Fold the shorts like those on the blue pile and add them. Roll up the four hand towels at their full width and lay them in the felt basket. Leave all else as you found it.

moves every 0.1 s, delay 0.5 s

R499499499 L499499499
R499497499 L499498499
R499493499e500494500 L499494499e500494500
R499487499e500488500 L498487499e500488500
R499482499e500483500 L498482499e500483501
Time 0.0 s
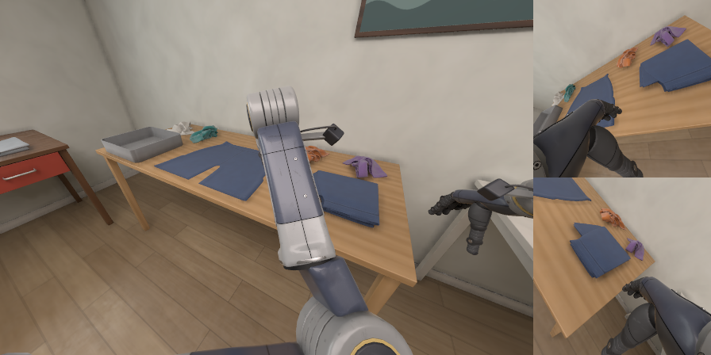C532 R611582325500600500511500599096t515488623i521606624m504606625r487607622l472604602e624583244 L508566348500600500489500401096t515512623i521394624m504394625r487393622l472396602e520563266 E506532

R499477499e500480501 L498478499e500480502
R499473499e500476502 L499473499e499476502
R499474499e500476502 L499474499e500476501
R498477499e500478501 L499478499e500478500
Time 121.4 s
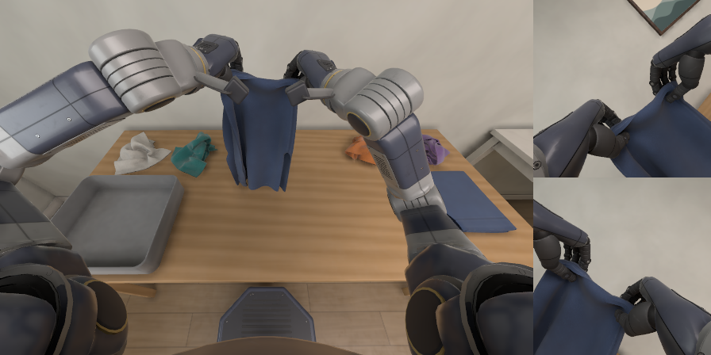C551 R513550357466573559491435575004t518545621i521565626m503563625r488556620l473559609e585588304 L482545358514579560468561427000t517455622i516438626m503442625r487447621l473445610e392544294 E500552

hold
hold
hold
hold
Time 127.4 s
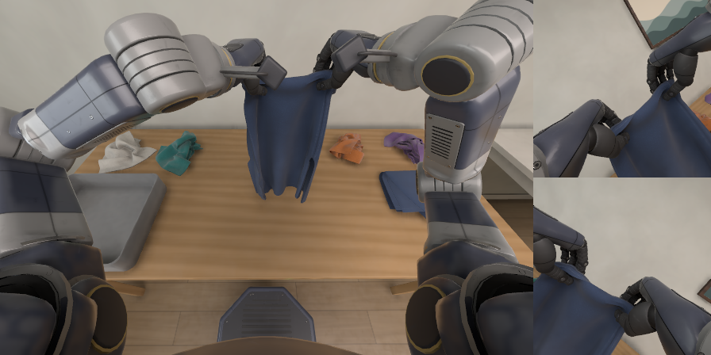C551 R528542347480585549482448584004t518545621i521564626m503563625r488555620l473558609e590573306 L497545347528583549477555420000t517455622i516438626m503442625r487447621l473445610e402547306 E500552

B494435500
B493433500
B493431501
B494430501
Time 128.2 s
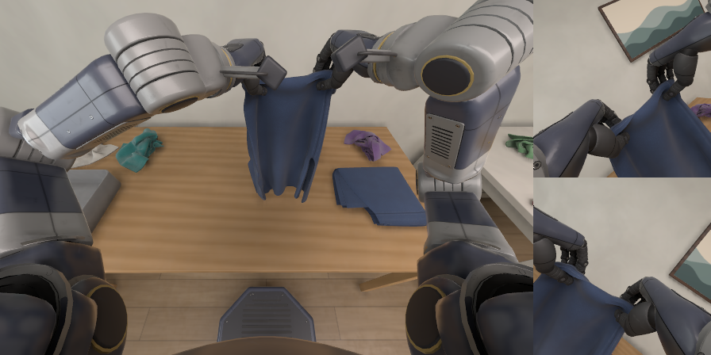C551 R528542347480585549482448584004t518545621i521564626m503563625r488555620l473558609e588573306 L497545347528583549477555420000t517455622i516438626m503442625r487447621l473445610e401547306 E500552

L499499498 B494433500
B494436500
B494438500
B494441501
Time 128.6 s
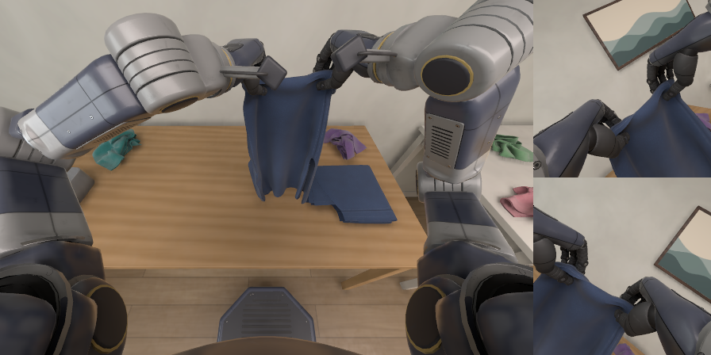C551 R528542347480585549482448584004t518545621i521564626m503563625r488555620l473558609e588573306 L497545347527583549477555420000t517455622i516438626m503442625r487447621l473445610e400547306 E500552

B495445501
B495449500
B495453500
B496458500
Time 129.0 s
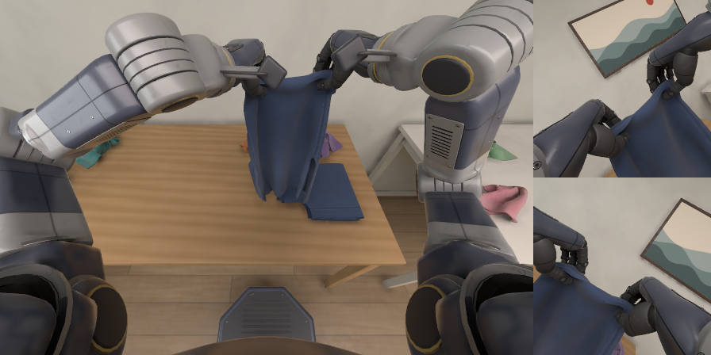C551 R528542347480585549482448584004t518545621i521564626m503563625r488555620l473558609e588573306 L497545347527583549477555420000t517455622i516438626m503442625r487447621l473445610e400547306 E500552

B497463500
B497467500
B497473501
B498479501
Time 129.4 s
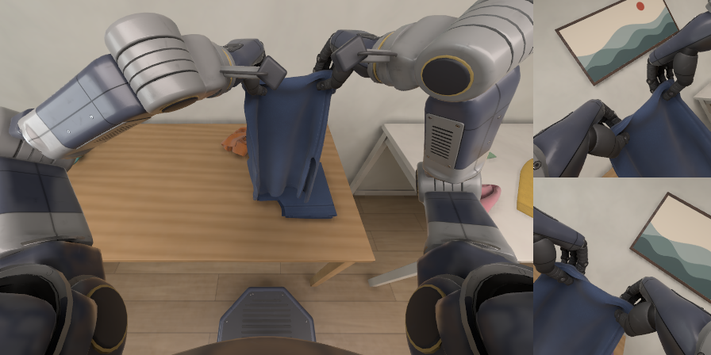C551 R528542347480585549482448584004t518545621i521564626m503563625r488555620l473558609e589573306 L497545347527583549477555420000t517455622i516438626m503442625r487447621l473445610e401547306 E500552

B499485500
B499490500
R498499499
hold
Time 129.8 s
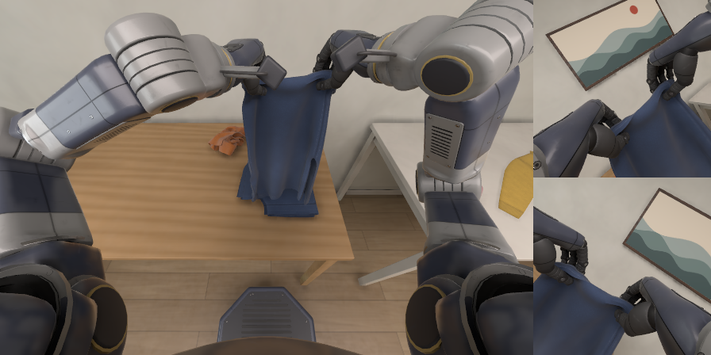C551 R528542347480585549482448584004t518545621i521564626m503563625r488555620l473558609e590573306 L497545347527583549477555420000t517455622i516438626m503442625r487447621l473445610e402547306 E500552

hold
hold
hold
hold
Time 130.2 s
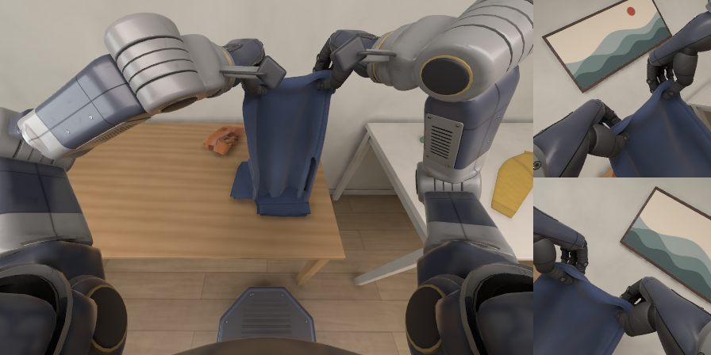C551 R528542347480585549482448584004t518545621i521564626m503563625r488555620l473558609e591573306 L497545347527583549477555420000t517455622i516438626m503442625r487447621l473445610e403547306 E500552

hold
hold
hold
hold
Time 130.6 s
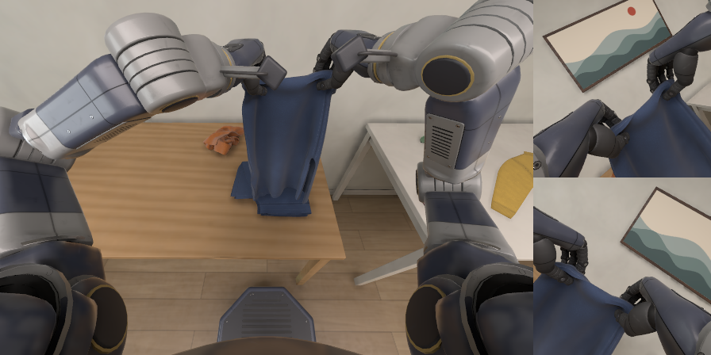C551 R528542347480585549482448584004t518545621i521564626m503563625r488555620l473558609e592573306 L497545347528583549477555420000t517455622i516438626m503442625r487447621l473445610e404547306 E500552

hold
hold
hold
hold
hold
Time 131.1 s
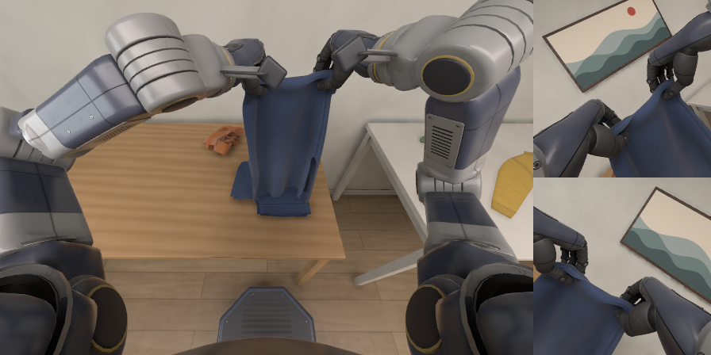C551 R528542347480585549482448584004t518545621i521564626m503563625r488555620l473558609e592573306 L497545347527583549477555420000t517455622i516438626m503442625r487447621l473445610e404547306 E500552

hold
hold
hold
R502505502 L501504503
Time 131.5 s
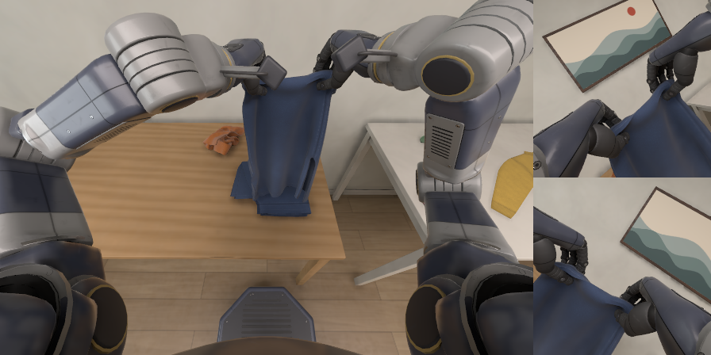C551 R528542347480585549482448584004t518545621i521564626m503563625r488555620l473558609e592573306 L497545347527583549477555420000t517455622i516438626m503442625r487447621l473445610e404547306 E500552

R504510506500501501500 L503509507500501501500
R505512508 L504511508
R504512508500501501500 L503511509500501501500
R503510509 L502509510500500501500
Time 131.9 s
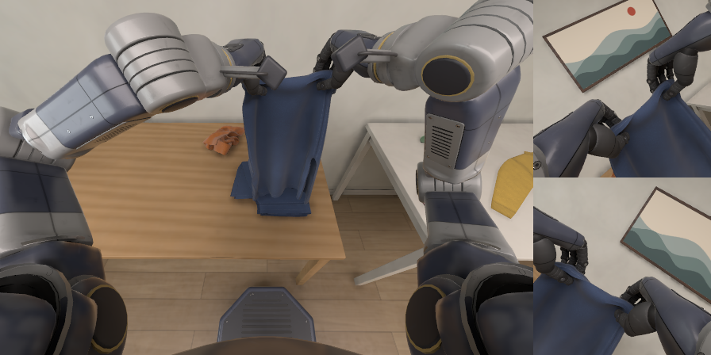C551 R528542347480585549482448584004t518545621i521564626m503563625r488555620l473558609e592573306 L497545347527583549477555420000t517455622i516438626m503442625r487447621l473445610e404547306 E500552

R502509511500500501500 L501507511
R502508512500500502500 L500506512500499501500
R502508513501500502500 L501506513500499502500
R502509513501499502500 L501505513501499502500e501499501
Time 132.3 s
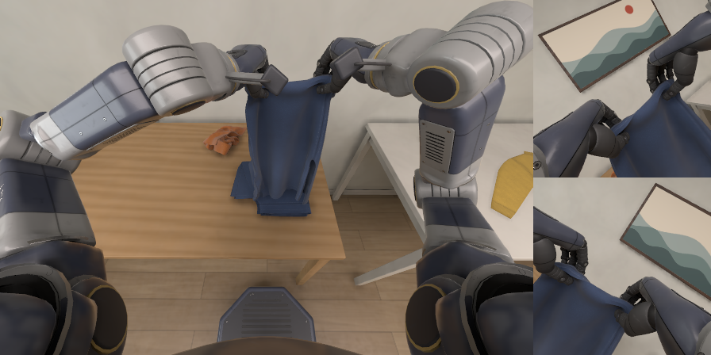C551 R529546350480585548483448584004t518545621i521564626m503563625r488555620l473558609e592578304 L498548350527583548475555420000t517455622i516438626m503442625r487447621l473445610e405550306 E500552

R502509513 L501505513
R501509512500500501500 L500505512500500501500
R501509512500500502500 L500506512500500502500
R501509514500500502500 L500506514500499502500
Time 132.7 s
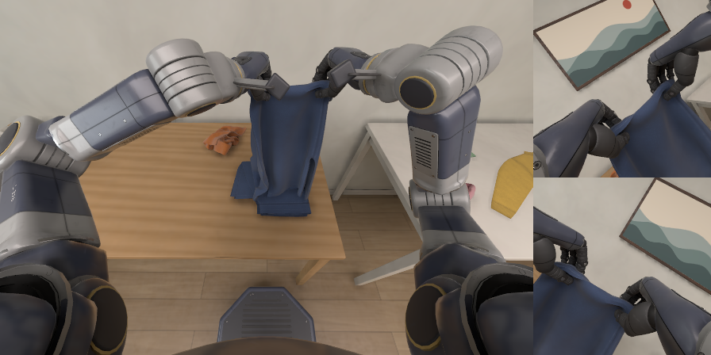C551 R530551355478585548484448584004t518545621i521564626m503563625r488555620l473558609e592584302 L499552355526584548475554420000t517455622i516438626m503442625r487447621l473445610e406552307 E500552

R501510515499500502500 L500507516499499502500
R501510516499500502500e499506497 L500507517499500502500
R501511516499501502500 L500506517
R501511515499501502500 L500506517499500502500l500501500
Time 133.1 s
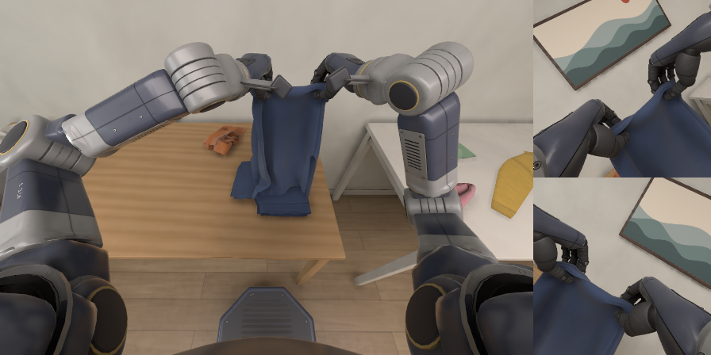C551 R531555361475584548485447584004t518545621i521564626m503563625r488555620l473558609e591589300 L500555362523584548474553420000t517455622i516438626m503442625r487447621l473445610e407553308 E500552

R500510515 L500507517499500502500e505501503
R500510516500500502500 L500507517499500502500e505501503
R501510516499500502500 L500507517e506500503
R501511515499501502500 L500508516500500501500e506502503
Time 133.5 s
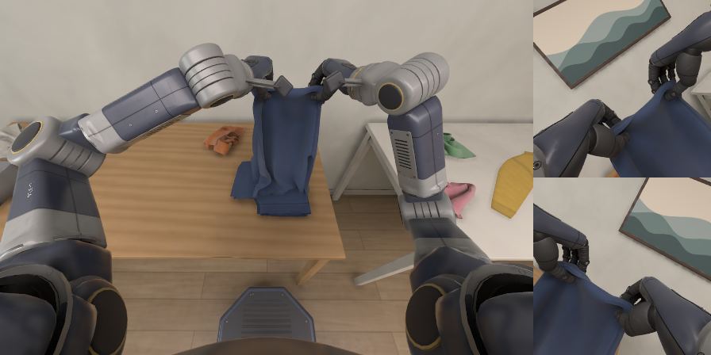C551 R531559369472584547486448584004t518545621i521564626m503563625r488555620l473558609e590592298 L500559369520586547472551419000t517455622i516438626m503442625r487447621l473445610e409554309 E500552

R500511513 L500508515500501501500
R500511513500501501500 L499509515499500501500
R500511513499501501500 L499509514
R500511513 L499509514500500500500
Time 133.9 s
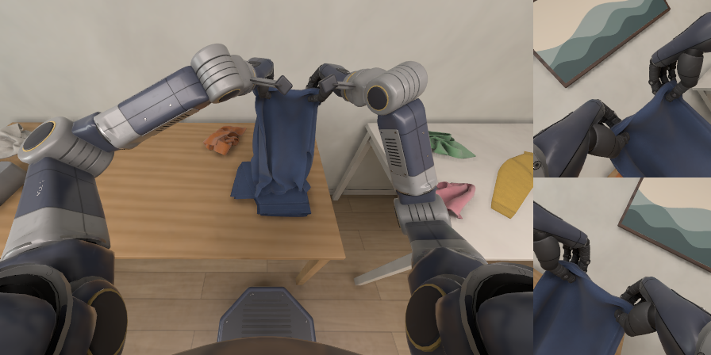C551 R532564375471584546488449585004t518545621i521564626m503563625r488555620l473558609e589595297 L500562376518587546471549418000t517455622i516438626m503442625r487447621l473446610e411555311 E500552

R500512512 L500509515500501501500
R500512512499500501500 L500510515499501501500
R500511513 L499510514
R500510513500501501500 L499509514500500500500
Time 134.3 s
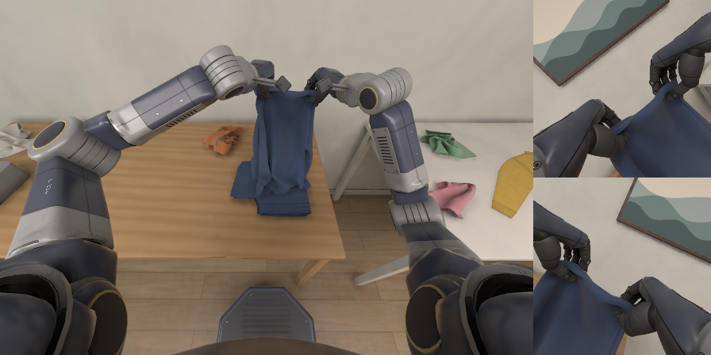C551 R532569383469584545490450586004t518545621i521564626m503563625r488555620l473558609e587597297 L501567385516588544469547417000t517455622i516438626m503442625r487447621l473446610e413556312 E500552

R500510512500501501500 L499508513499500501500e507500503
R500506507 L499504508
L500500501
hold
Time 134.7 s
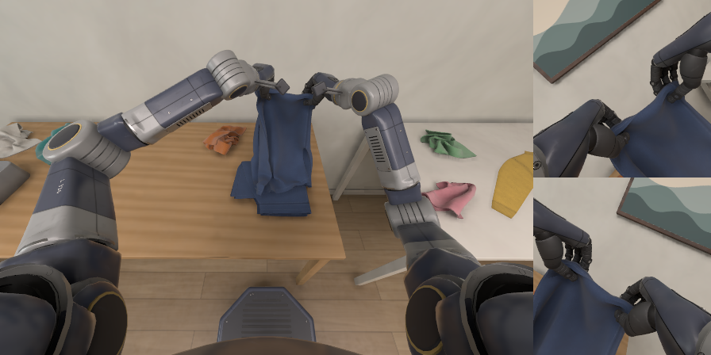C551 R532575389468584544491451587004t518545621i521564626m503563625r488555620l473558609e585598297 L501572392515589543468546417000t517455622i516438626m503442625r487447621l473446610e416559313 E500552

hold
hold
hold
hold
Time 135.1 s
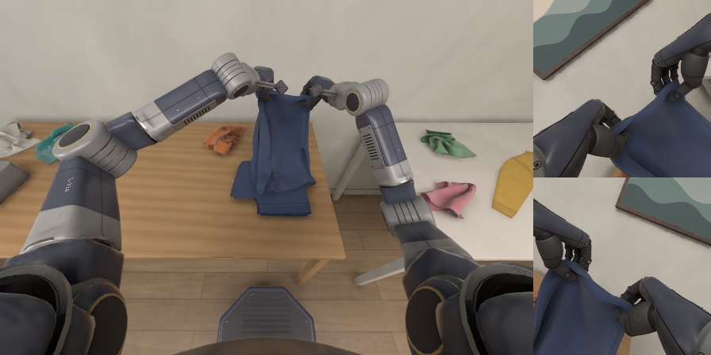C551 R532579394467584543492452587004t518545621i521564626m503563625r488555620l473558609e584599298 L501575397514590542467544417000t518455622i516438626m503442625r487447621l473446610e418559314 E500552

hold
hold
hold
R499491492500500499500 L497491492501501499500
R497483487e504491502 L496484485501502498500
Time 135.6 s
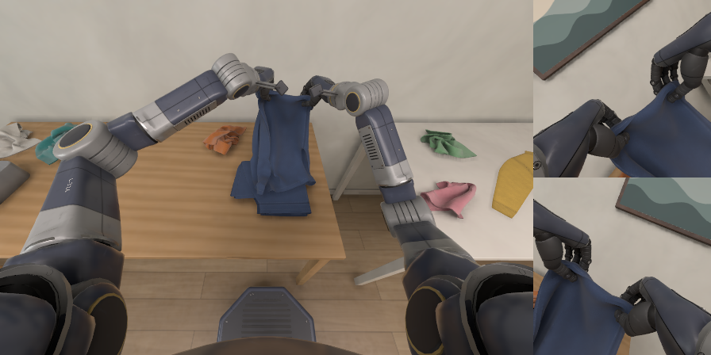C551 R532579394467584543492452587004t518545621i521564626m503563625r488555620l473558609e584599298 L501575397514590542467544417000t518455622i516438626m503442625r487447621l473446610e418559314 E500552

R496479484501500498500 L495481482501502498500
R496480484 L495481482501503499500
R497481485501499498500 L495482483501503499500
R497480485 L496482483501503498500
R497481485501500499500 L496482483
R496480485501500498500 L496482483500502499500
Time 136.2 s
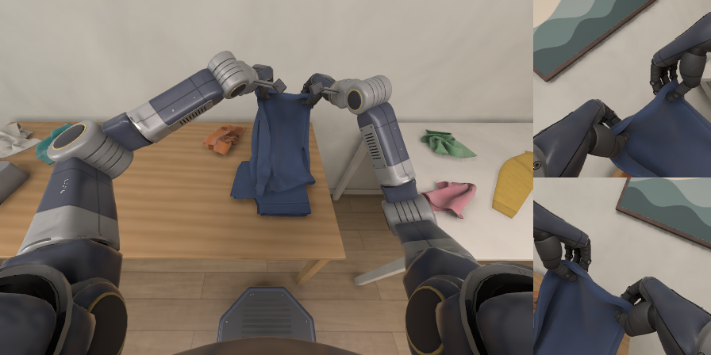C551 R531576392468584543491452587004t518545621i521564626m503563625r488555620l473558609e584597298 L500573394516589542466545418000t518455622i516438626m503442625r487447621l473446610e416559313 E500552

R496480484501499498500 L495482483501503498500e490494494
R496480484 L495482482501503498500e489492493
R493482483501500498500 L492484482501503498500
R490483482 L489486481500504498500
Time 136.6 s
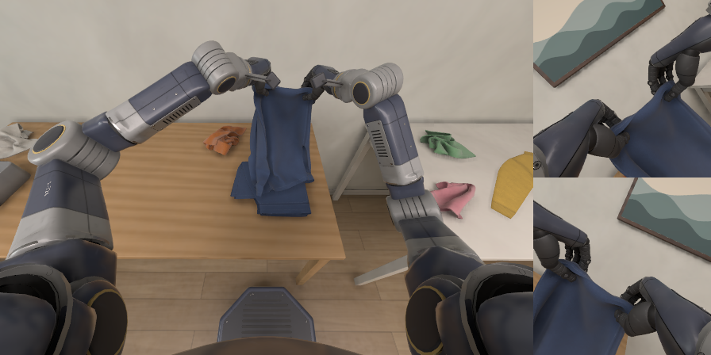C551 R530568386469584544489451586004t518545621i521564626m503563625r488555620l473558609e586594300 L499565387520588543464548420000t518455622i516438626m503442625r487447621l473446610e411557311 E500552

R488484481501501498500 L487486481500504498500
R488484481501501498500e499485507 L487487481500504498500
R488484481501500498500 L488487480500504498500
R489484481501500498500 L488486480501504497500
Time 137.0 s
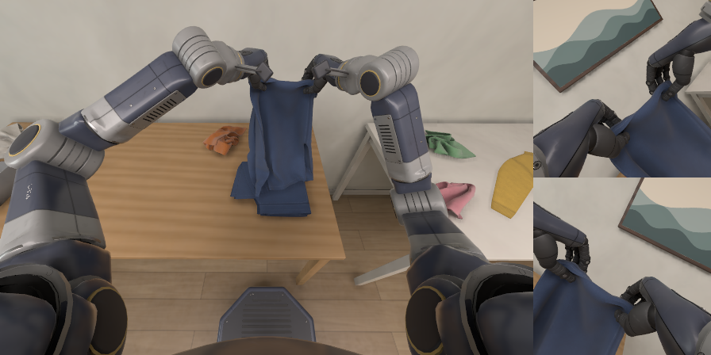C551 R528560379471584545488450585004t518545621i521564626m503563625r488555620l473558609e587590302 L497558380524587543462549422000t518455622i516438626m503442625r487447621l473446610e407554308 E500552

R489484481501501498500 L488487481501505497500
R488483481501501497500 L488487481500505498500
R488483481 L488487481500504498500e488501488
R488485482501500498500 L488487481500504498500e487501487
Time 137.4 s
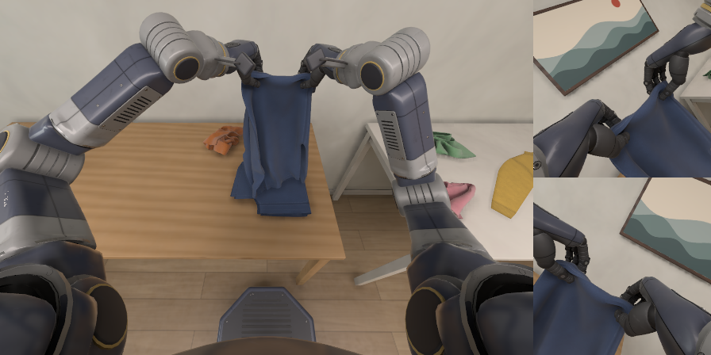C551 R524553372474584547487449585004t518545621i521564626m503563625r488555620l473558609e586584305 L492552373529586542459551424000t518455622i516438626m503442625r487447621l473446610e400554303 E500552

R486490484 L485491483500504498500
R482494486500500499500 L482496486500504499500
R480496487 L480498488500504499500r500501500
R480497488500500499500 L479497489500504499500
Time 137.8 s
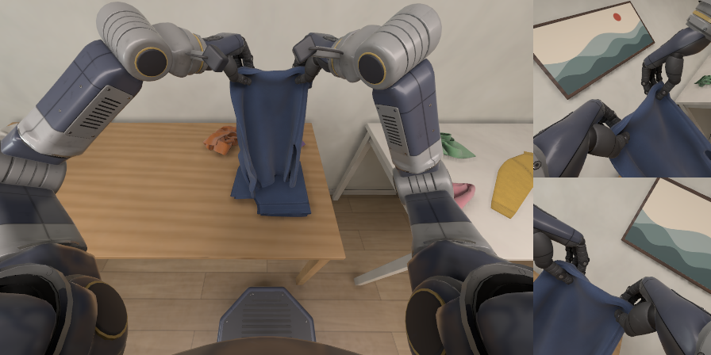C551 R519546364477584548486448584004t518545621i521564626m503563625r488555620l473558609e584577309 L487547365535584541456553428000t518455622i515438626m503443625r487447621l473446610e394556298 E500552

R481497488500500499500e488488506 L480498488499504500500
R481496487500500499500e486487506 L481498487499504500500
R481496487e485487505 L481497487500504499500
R482496488500500499500e484490505 L482497488500504499500
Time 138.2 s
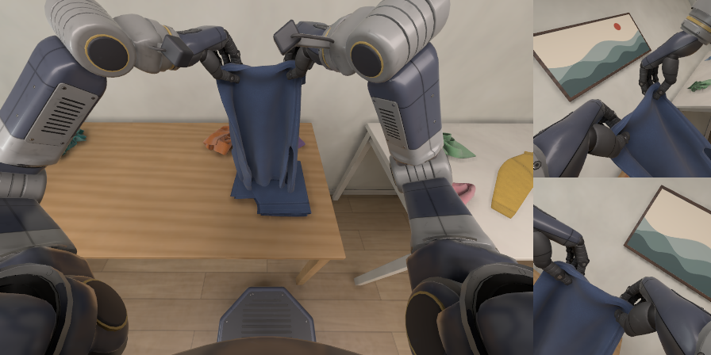C551 R512541358479585549485448584004t518545621i521564626m503563625r488555620l473558609e579570313 L481543358539583539453555431000t518455622i515438626m503443625r487447621l473446610e388558293 E500552

R490498492e491496503 L489499492
Re497500501
R502499499
hold
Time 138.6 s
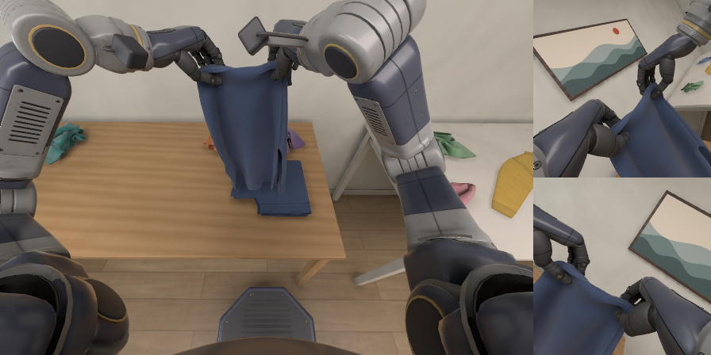C551 R503540353480585549484448584004t518545621i521564626m503563625r488555620l473558609e573565316 L472542353542583536450555433000t518455622i515438626m503443625r487448621l473446610e385563287 E500552

hold
hold
hold
R501499498 L500499498
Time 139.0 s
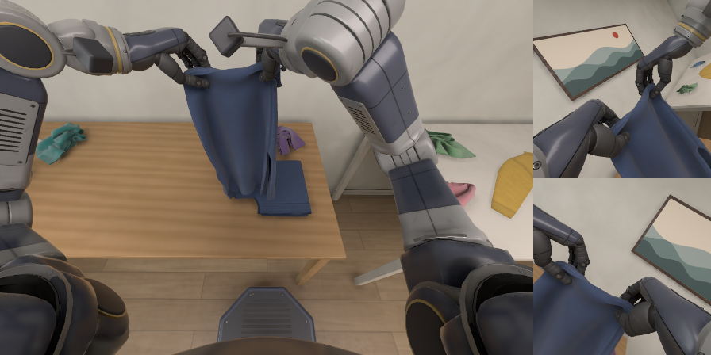C551 R498539350481585549483448584004t518545621i521564626m503563625r488555620l473558609e569562317 L467542350544583535448555435000t518455622i515438626m503443625r487448621l473446610e383567283 E500552

hold
hold
hold
hold
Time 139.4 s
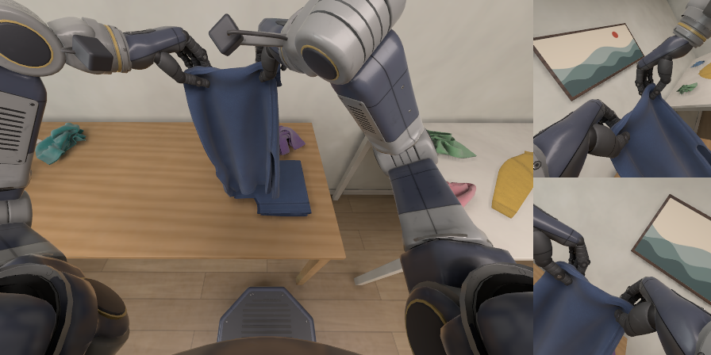C551 R498539350481585549483448584004t518545621i521564626m503563625r488555620l473558609e569562317 L467542350544583535448555435000t518455622i515438626m503443625r487448621l473446610e383567283 E500552

hold
hold
hold
hold
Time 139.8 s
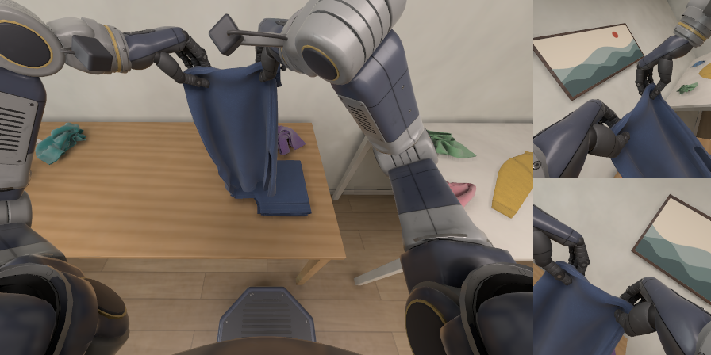C551 R498539350480585549483448584004t518545621i521564626m503563625r488555620l473558609e569562317 L467542350544583535448555435000t518455622i515438626m503443625r487448621l473446610e383567283 E500552

hold
hold
hold
hold
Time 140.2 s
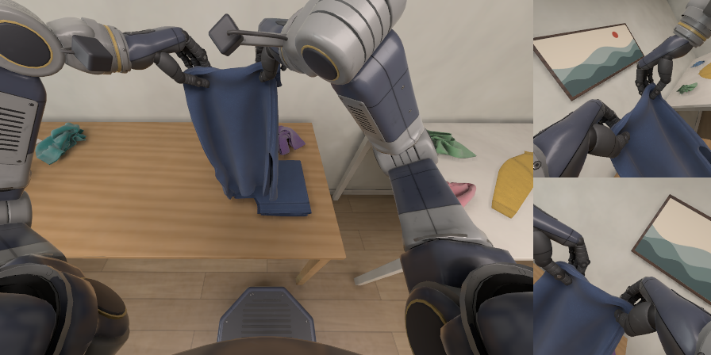C551 R498539350480585549483448584004t518545621i521564626m503563625r488555620l473558609e569562317 L467542350544583535448555435000t518455622i515438626m503443625r487448621l473446610e383567283 E500552

hold
hold
R497503500 L496503500
R492506501 L491507501
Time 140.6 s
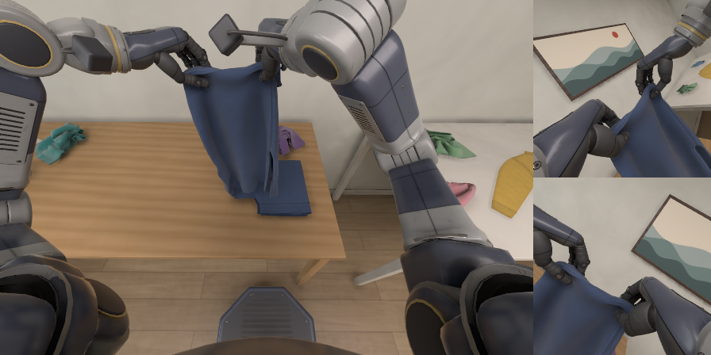C551 R498539350480585549483448584004t518545621i521564626m503563625r488555620l473558609e569562317 L467542350544583535448555435000t518455622i515438626m503443625r487448621l473446610e383567283 E500552

R489508502 L489508502500500499500
R489508503501500499500 L488508503e499510494
R489508503 L489509503e498508492
R491508502500501499500 L491509502499500500500e500509496
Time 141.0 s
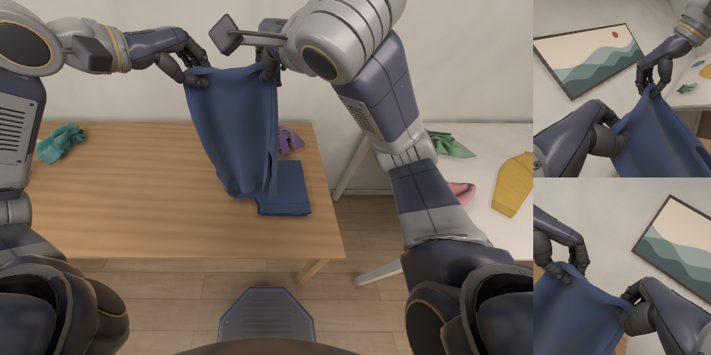C551 R498539350480585549483448584004t518545621i521564626m503563625r488555620l473558609e569562317 L467542350544583535448555435000t518455622i515438626m503443625r487448621l473446610e383567283 E500552

R498508501 L498509502e502509500
R506508502 L505509502500500499500e502508500
R510509503 L509510502
R510510502 L509510502
